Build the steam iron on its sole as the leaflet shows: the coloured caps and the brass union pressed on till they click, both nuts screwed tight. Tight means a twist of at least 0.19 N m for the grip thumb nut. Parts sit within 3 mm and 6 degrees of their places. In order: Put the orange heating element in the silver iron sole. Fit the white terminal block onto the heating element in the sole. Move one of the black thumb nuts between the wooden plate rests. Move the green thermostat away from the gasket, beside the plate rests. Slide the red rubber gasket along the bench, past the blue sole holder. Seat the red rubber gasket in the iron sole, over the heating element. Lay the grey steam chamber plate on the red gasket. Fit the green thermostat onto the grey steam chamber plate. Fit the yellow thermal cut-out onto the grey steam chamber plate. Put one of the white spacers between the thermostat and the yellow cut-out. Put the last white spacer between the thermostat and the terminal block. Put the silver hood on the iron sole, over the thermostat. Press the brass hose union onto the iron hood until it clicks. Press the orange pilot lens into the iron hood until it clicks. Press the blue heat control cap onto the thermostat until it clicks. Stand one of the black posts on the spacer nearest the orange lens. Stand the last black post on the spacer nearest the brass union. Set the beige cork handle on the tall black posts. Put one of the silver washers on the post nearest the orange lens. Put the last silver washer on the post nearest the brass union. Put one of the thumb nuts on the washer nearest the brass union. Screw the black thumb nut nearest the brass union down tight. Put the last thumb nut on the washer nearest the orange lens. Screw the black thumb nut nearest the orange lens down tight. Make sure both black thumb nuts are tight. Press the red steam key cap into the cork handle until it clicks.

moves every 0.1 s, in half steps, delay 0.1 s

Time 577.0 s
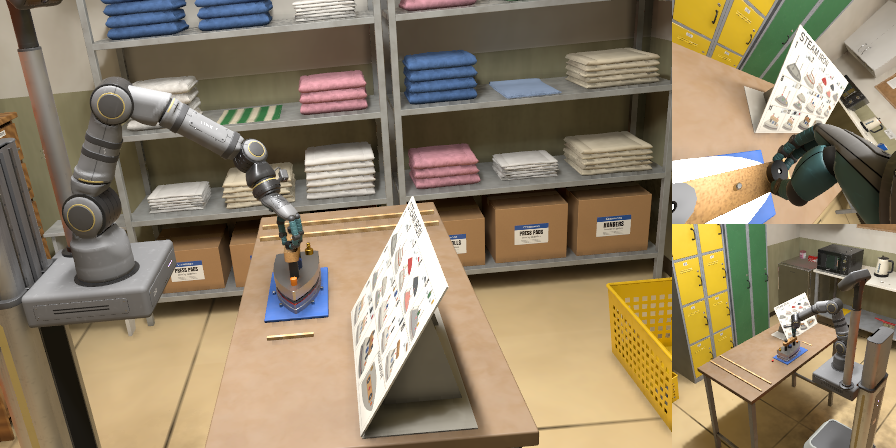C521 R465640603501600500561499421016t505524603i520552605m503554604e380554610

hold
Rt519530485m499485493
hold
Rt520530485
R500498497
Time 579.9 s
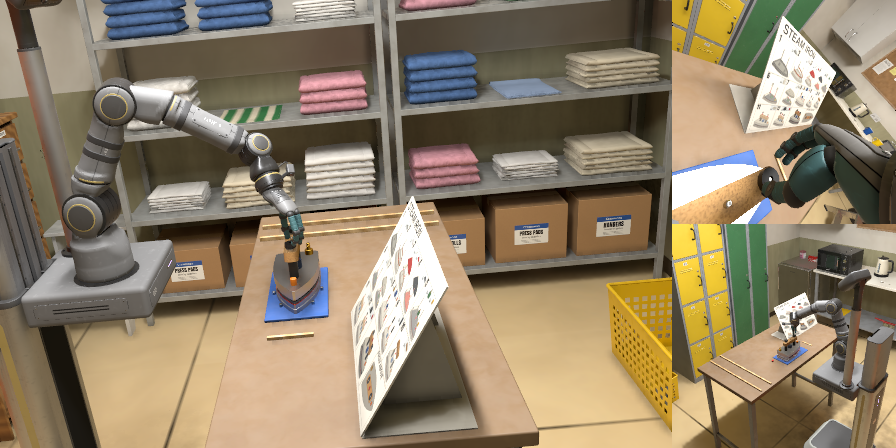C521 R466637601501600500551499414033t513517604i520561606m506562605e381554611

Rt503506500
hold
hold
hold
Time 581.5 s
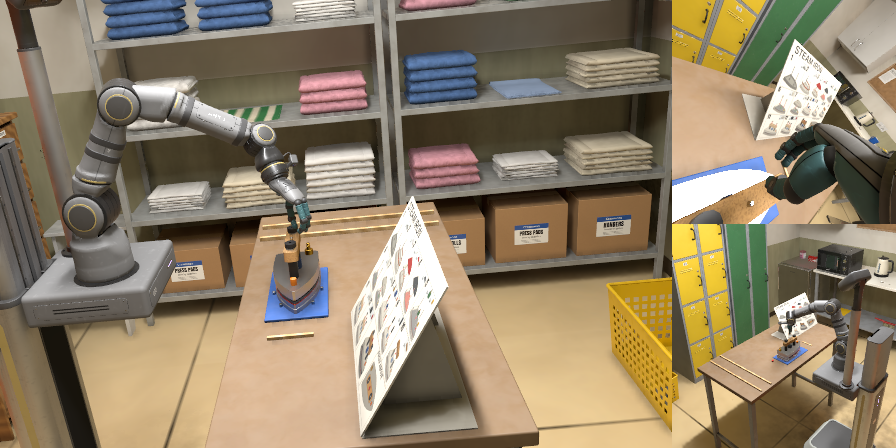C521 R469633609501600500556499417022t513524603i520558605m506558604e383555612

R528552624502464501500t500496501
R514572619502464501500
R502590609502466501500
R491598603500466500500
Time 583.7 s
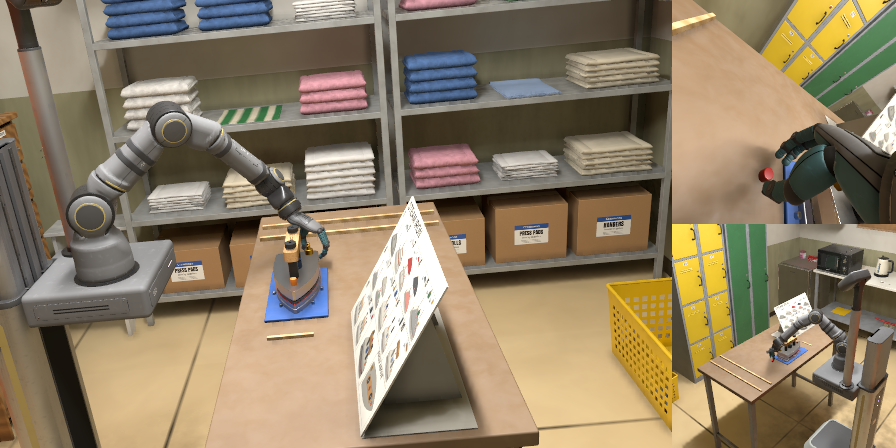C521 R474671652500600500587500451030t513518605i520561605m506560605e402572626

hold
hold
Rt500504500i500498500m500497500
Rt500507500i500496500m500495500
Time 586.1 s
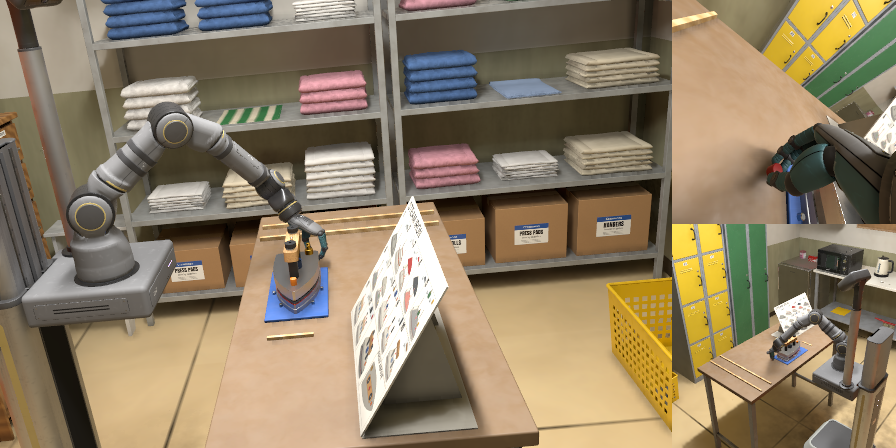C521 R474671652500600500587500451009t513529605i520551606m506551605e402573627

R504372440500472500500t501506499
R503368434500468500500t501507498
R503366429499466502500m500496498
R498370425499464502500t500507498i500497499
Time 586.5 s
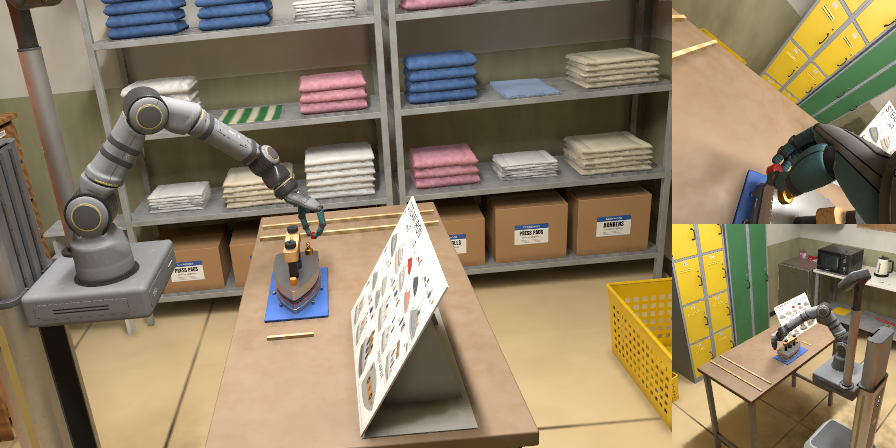C521 R475649643500600500594500465009t513529605i520551605m505550606e393562618

R484388410500462500500
R468410396500462500500
R450442386500462500500
R443472388500466500500
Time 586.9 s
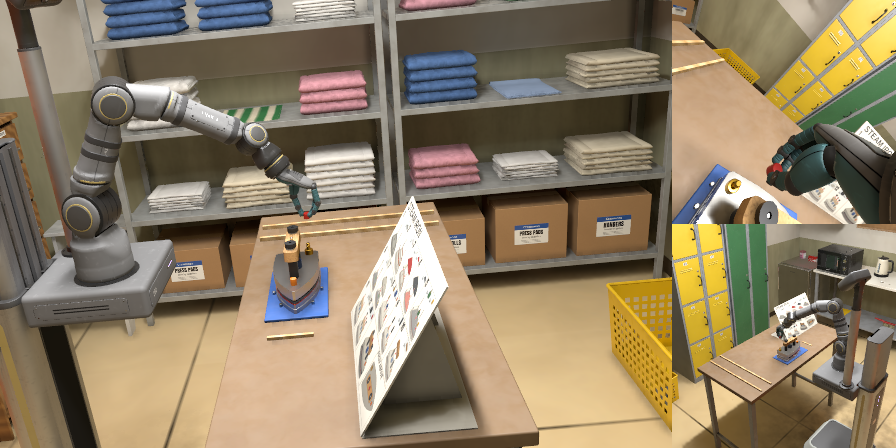C521 R472632629500600500599500485009t513529605i520551605m505550605e379553610

R450500410500474500500
R465518439500484500500
R480520468
R492514485499496502500
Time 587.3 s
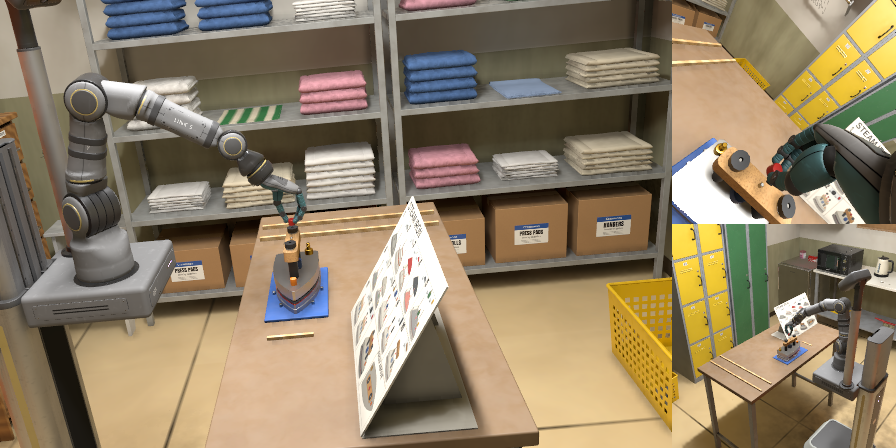C521 R465631616500600501600500498009t513529605i520551605m505550605e368550608

hold
R500502497
hold
hold
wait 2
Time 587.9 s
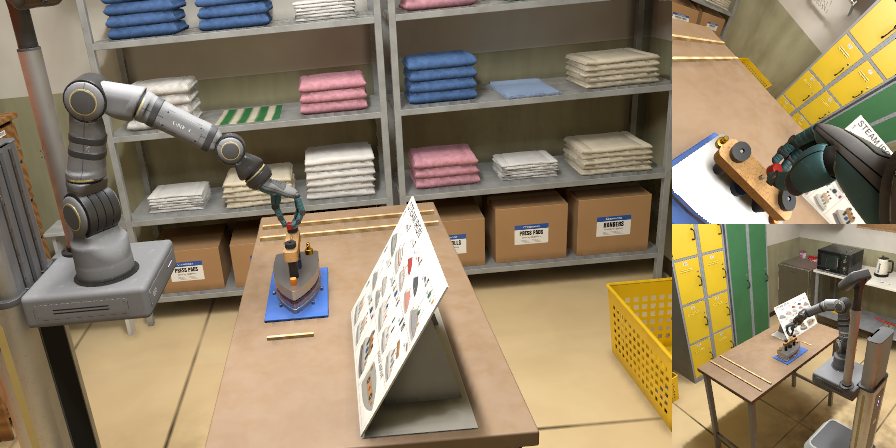C521 R464633615500600500600500500009t513529605i520551605m505550605e368550607

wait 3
R503516497t499510496i499495498m500493497
R502530494t500516494i499493497m499490495
R501538496t501518493i499492497
R501534496
R501528498
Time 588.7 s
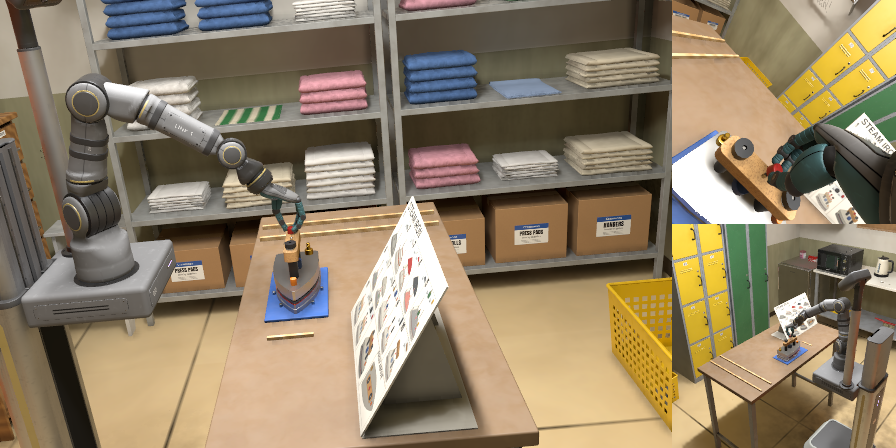C521 R464636614500600500600500500007t513530604i520549604m505549605e370550606

R501522498t501517494m500490495
R500516500
hold
hold
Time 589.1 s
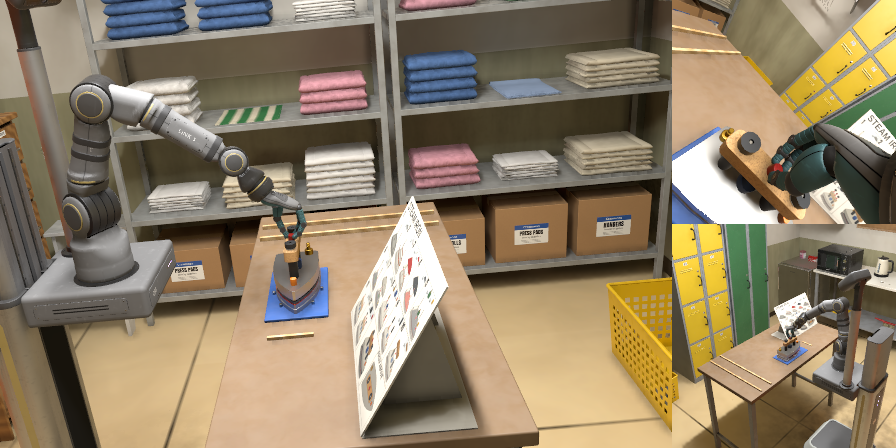C521 R464640614500600500600500500007t513530604i521549604m504549605e372551606

hold
hold
R501508498
R501512498
hold
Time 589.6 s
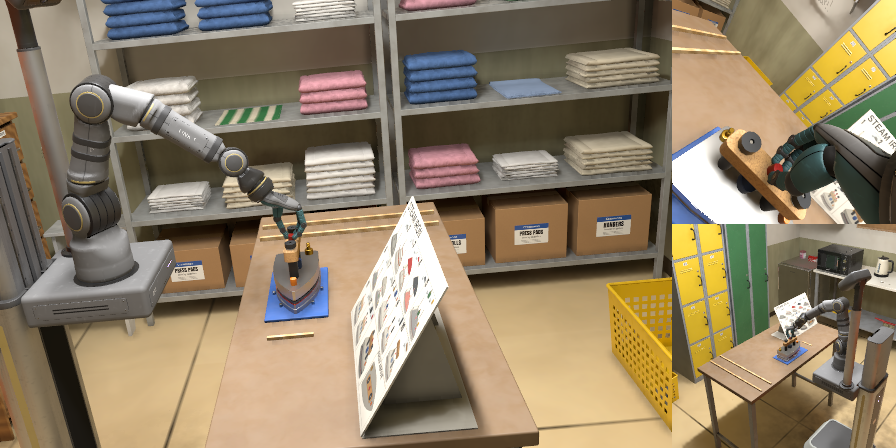C521 R464640614500600500600500500007t513530604i521549604m504549605e372551606

hold
hold
hold
R501506498
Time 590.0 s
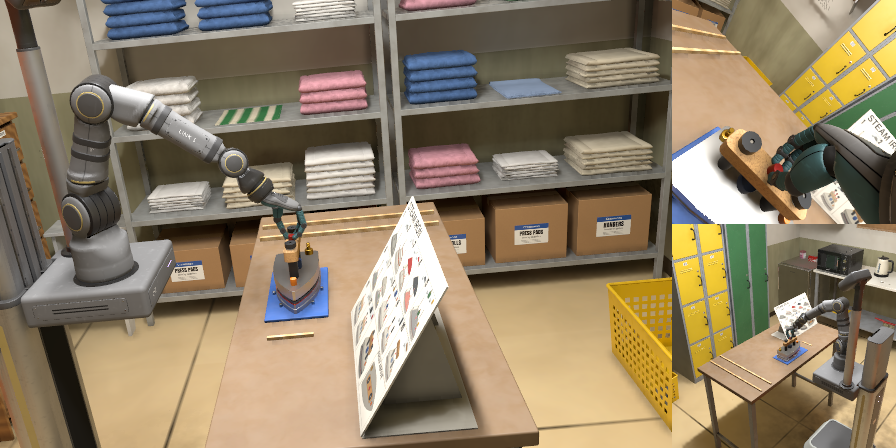C521 R464640614500600500600500500007t513530605i521549604m504549604e372551606

R501500498
R501496498
R501492498
R501492498
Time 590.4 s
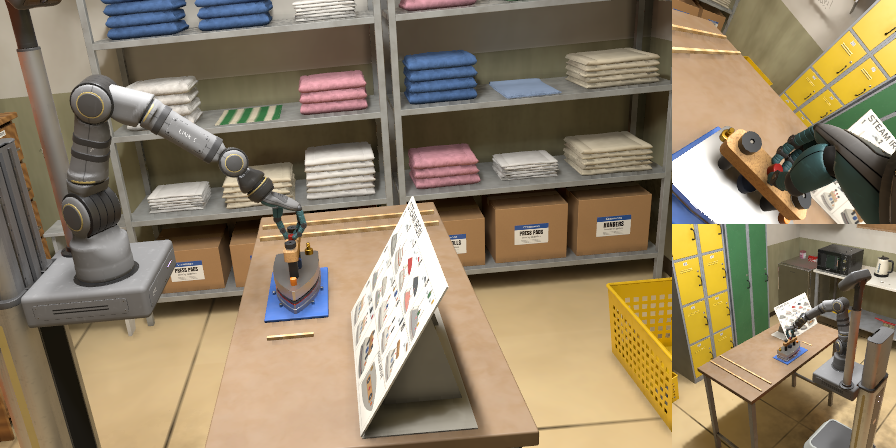C521 R464640614500600500600500500007t513529605i521549604m504549605e372551606

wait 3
R501496498
R501498498t500513495i498495498m500492496
R501500498t500505499i499498500m500497499
Rt500499500i500501500m500501500
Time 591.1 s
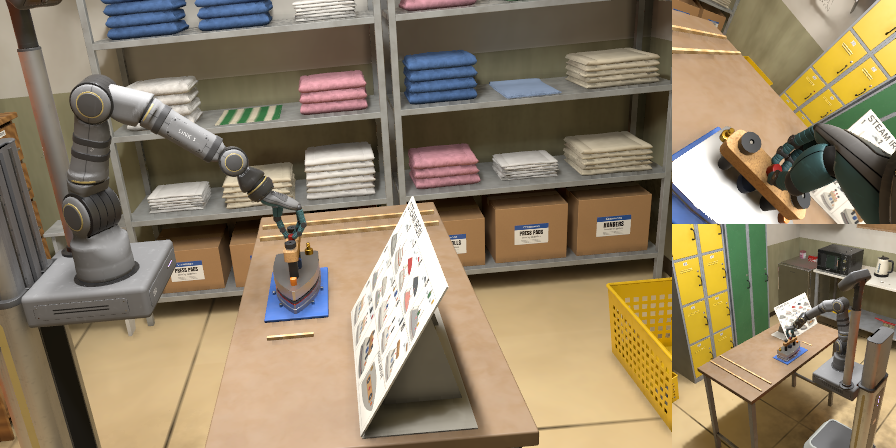C521 R464640614500600500600500500007t513530605i520549604m504549605e372551606

Rt500499500m500502500
Rt500499500i500502500m500503500
Rt500499500i500502500m500503500
Rt500494499i500506500m500506500
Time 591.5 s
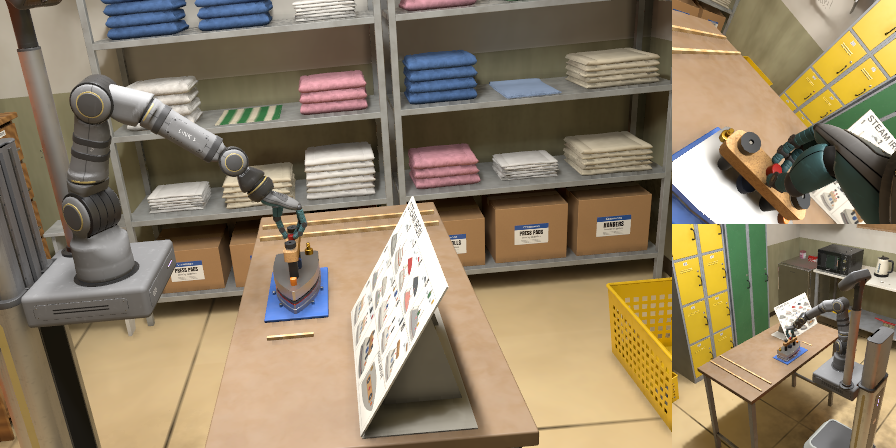C521 R464640614500600500600500500011t513527605i520550605m504551605e372551606

Rt500490499i500508500m500507500
Rt500493499i500506500m501506500
hold
R501496498
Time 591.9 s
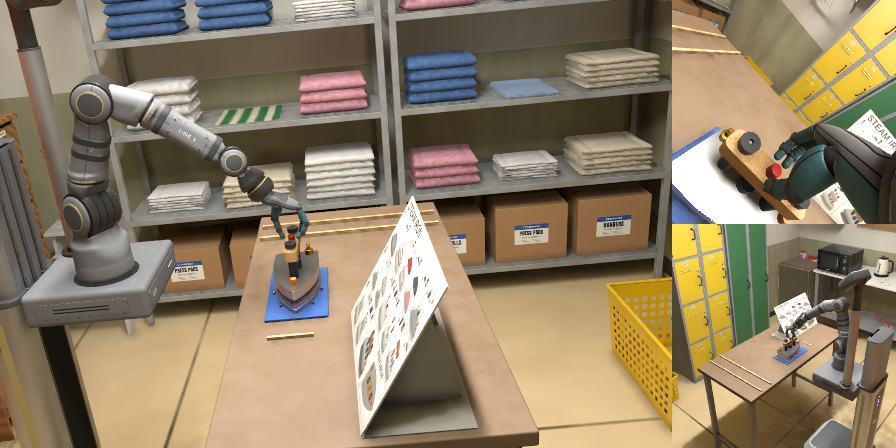C521 R464640614500600500600500500026t513519604i520558605m504558605e372551606

R501474498
R498446499t500497500i500504500m500503500
R486418498t500492500i500509500m500509500
R467406498t500487500i500514500m500514500
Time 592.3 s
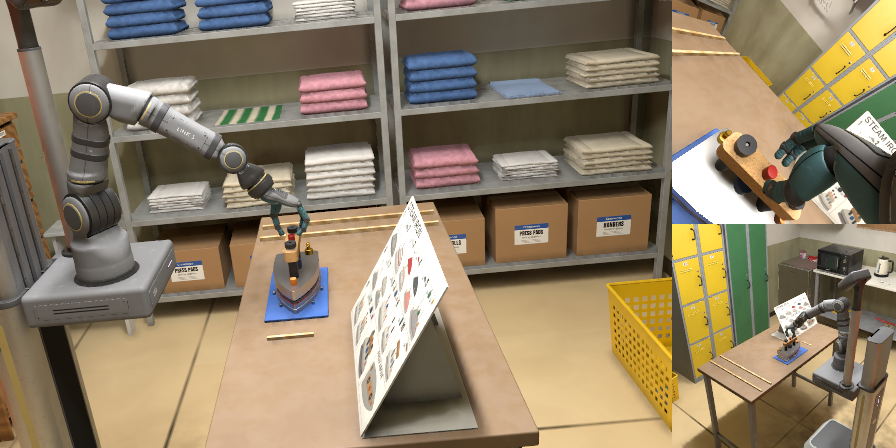C521 R464637614500600500600500500029t513518604i520560605m505560605e370550606

R438416499t500483500i500517500m500517500
R415436501t500482500i499518500m500517500e397498593
R413458500t500483499i499514500m500517500e405506587
R428472502m500511500
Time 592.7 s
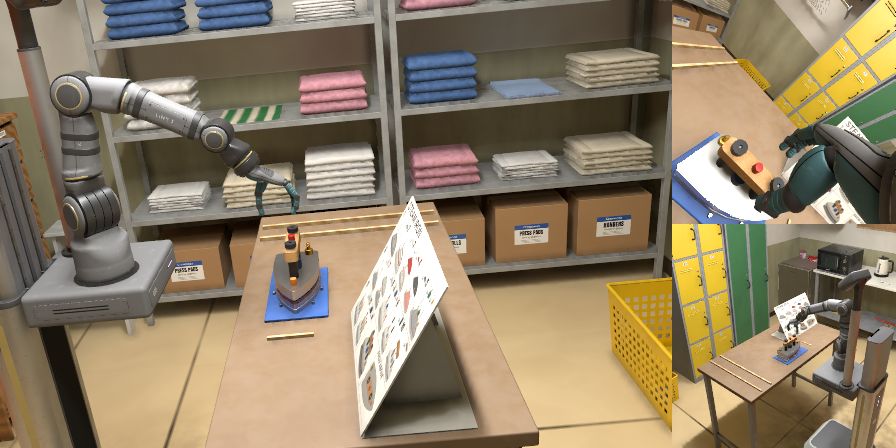C521 R458624614500600500600500500060t513504604i521576605m505576605e357548616

R456484499i500504499
R477494499
hold
R498500499
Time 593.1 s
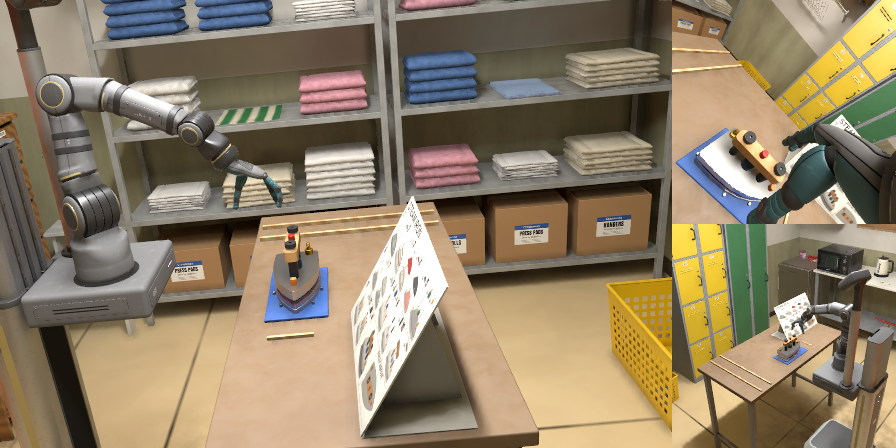C521 R447620614500600500600500500081t513490603i520586605m505589605e347550625

hold
hold
hold
hold
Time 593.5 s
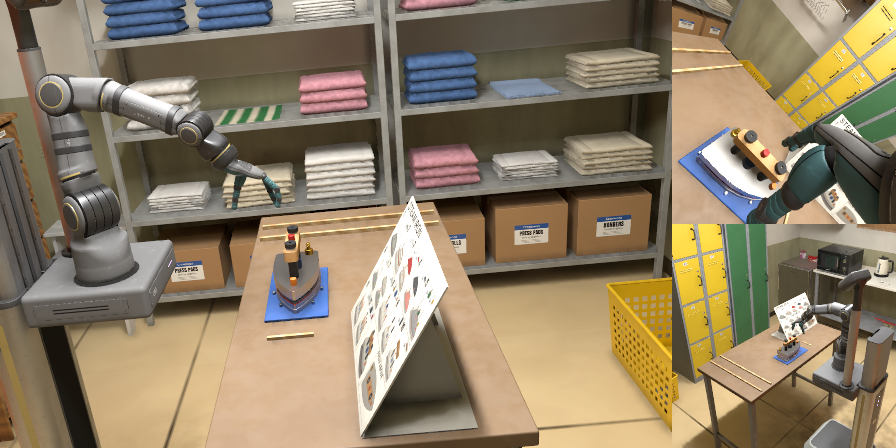C521 R446620614500600500600500500081t513490603i520586605m505590605e347550625

hold
hold
hold
hold
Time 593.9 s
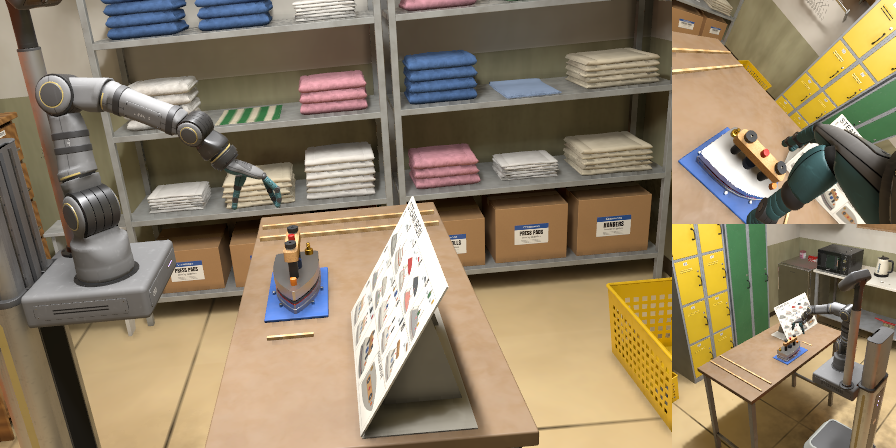C521 R446620614500600500600500500081t513490603i520586605m505590605e347550625

hold
hold
hold
hold
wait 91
done
